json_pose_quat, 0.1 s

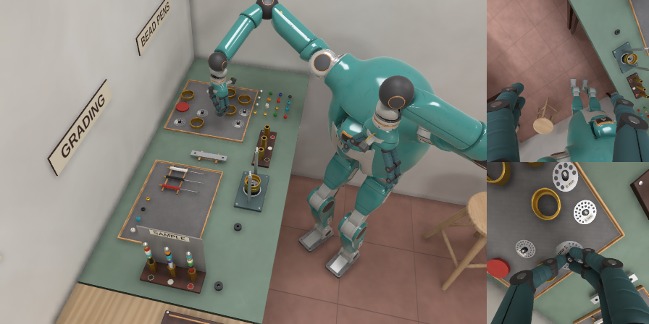R 358 -509 100, 0 0 -100, 2 100 0, 3, tips 0 -11 144, 12 10 146, -12 8 145. L 431 218 444, 0 0 -100, 0 -100 0, 126, tips 0 75 145, 12 -74 147, -12 -74 147. Base. Camera 1127 515 1222, -44 -49 -75, -76 65 2
{"right": {"position": [0.358, -0.509, 0.100], "rotation": [0.001, 0.011, 1.000, -0.002], "gripper": 0.003, "thumb": [0.000, -0.011, 0.144], "index": [0.012, 0.010, 0.146], "middle": [-0.012, 0.008, 0.145]}, "left": {"position": [0.431, 0.218, 0.444], "rotation": [0.001, 1.000, 0.000, -0.001], "gripper": 0.126, "thumb": [0.000, 0.075, 0.145], "index": [0.012, -0.074, 0.147], "middle": [-0.012, -0.074, 0.147]}, "base": [0.000, 0.000, 0.000]}

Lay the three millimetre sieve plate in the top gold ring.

{"right": {"position": [0.376, -0.461, 0.119], "gripper": 0.000, "thumb": [0.000, -0.005, 0.142], "index": [0.012, 0.006, 0.145], "middle": [-0.012, 0.005, 0.144]}}
